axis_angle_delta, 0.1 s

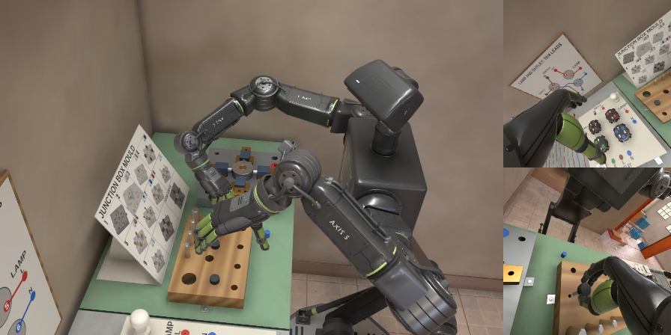R 449 -63 130, 0 0 -100, -87 49 0, 20, tips 15 31 124, 24 65 125, 6 66 125, -10 42 56, -22 42 51. L 353 390 471, 0 0 -100, -100 0 0, 96, tips 15 12 123, 21 -106 124, 4 -106 125, -13 -107 122, -28 -104 102. Base. Camera 278 1019 1173, 6 -77 -63, -99 -10 3

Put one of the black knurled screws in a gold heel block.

right position: -0.3 -2.2 3.1; rotation: -0.13 0.06 0.99 4.0; gripper: 0.5; thumb: 0.1 2.0 -0.7; index: -0.2 -1.0 -0.3; middle: 0.0 -1.1 -0.4; ring: 0.0 0.1 -0.1; little: 0.0 0.0 0.0
left position: 0.0 0.0 0.0
base: 0.0 0.0 0.0
